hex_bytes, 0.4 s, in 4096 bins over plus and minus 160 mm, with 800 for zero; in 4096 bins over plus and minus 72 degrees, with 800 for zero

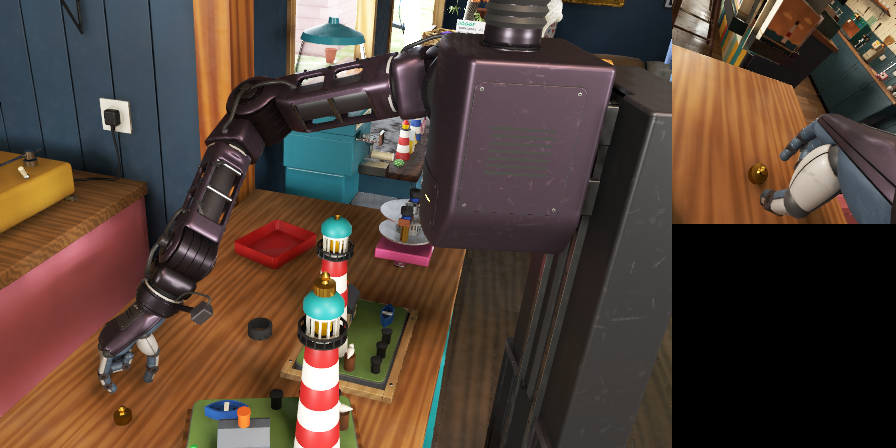R -260 587 671, 0 100 1, -88 0 -48, 22, tips 12 15 104, 12 63 105, 6 36 62, -8 34 55, -18 33 50. Base. Camera 652, 2 44 90, 100 -5 0

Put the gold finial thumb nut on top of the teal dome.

80F8AC9D4800800800B85800800800800800800800800800800800800800800800800800800
